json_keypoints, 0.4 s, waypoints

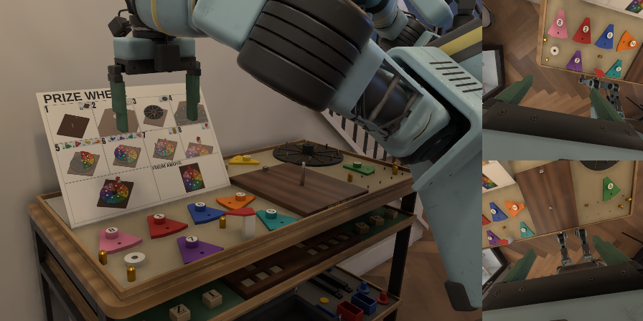R 363 39 337, 0 0 -100, 0 -100 0, 110. L 330 547 277, 3 -3 -100, -2 -100 3, 110. Base. Camera -234 851 408, 73 -61 -30, -64 -77 2
{"right": {"points": [363.0, 39.2, 456.9, 363.1, 104.4, 337.0, 363.1, -25.6, 336.8]}, "left": {"points": [325.6, 550.8, 396.6, 328.3, 481.8, 278.9, 330.9, 611.7, 274.6]}, "base": [0.0, 0.0, 0.000]}

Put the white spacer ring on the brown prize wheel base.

{"right": {"points": [363.1, 39.4, 456.8, 363.2, 104.5, 336.9, 363.2, -25.5, 336.8]}, "left": {"points": [311.5, 601.4, 314.6, 305.1, 526.0, 201.0, 329.7, 653.2, 189.6]}, "base": [-0.1, -0.1, 0.000]}
